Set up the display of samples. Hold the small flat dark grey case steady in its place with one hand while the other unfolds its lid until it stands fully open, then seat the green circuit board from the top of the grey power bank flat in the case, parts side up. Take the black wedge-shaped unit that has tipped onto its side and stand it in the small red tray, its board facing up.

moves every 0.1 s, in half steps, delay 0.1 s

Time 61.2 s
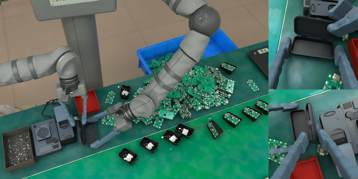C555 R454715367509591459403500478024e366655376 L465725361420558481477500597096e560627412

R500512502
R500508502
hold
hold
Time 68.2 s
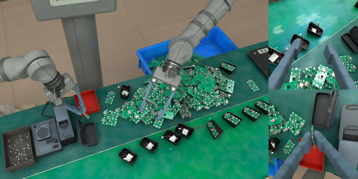C555 R458707375542590489419531451001e348661387 L523698368463558427409491540052e596625473

R514502491500544475500e486542542 L602502514503454503500
R513502489497544477500 L602506514503452503500
R511502488497544477500 L600510513503452503500
R511502486497544477500 L600512513503452503500
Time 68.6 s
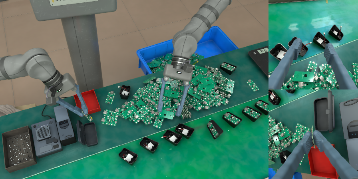C555 R460708373550584477414543472001e346667393 L540698370482559421402489514052e597625483

R511502488500544475500 L599516515504452501500
R511502488500544475500 L599518515504452501500
R509502488500544475500 L599522515504452501500
R509504488497544477500 L597526515503452503500
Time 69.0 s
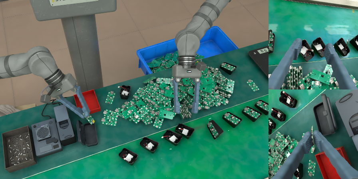C555 R462708371553576464417555494001e346674400 L557700372504560420402487486052e597625487

R509506488497544477500 L595530514503452503500
R507504487497544477500 L595532516503452503500
R506504485499544477500 L593534516504454501500
R505506487499544477500 L577530514504462501500
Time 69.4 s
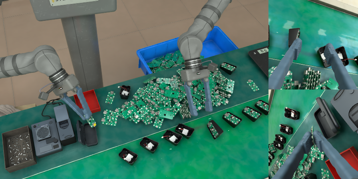C555 R464709369552569449426566514001e349683409 L573705374524562425410486459052e597626486

R505506487499544477500 L547520509502476500500
R503508486497544477500
R503506486497544477500 L506502501
R503506486499544477500
